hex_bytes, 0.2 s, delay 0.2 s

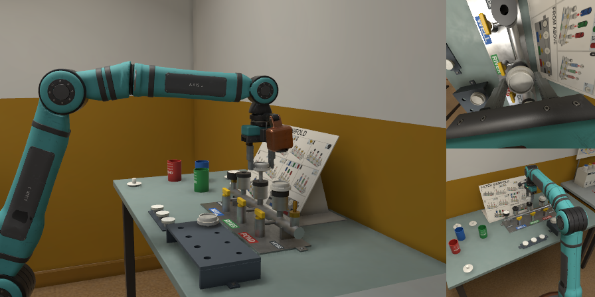R 113 267 1321, 0 100 0, 93 0 36, 57. Camera 439, 0 16 99, 100 0 0

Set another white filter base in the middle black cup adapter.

8017FE84A8008008008A0
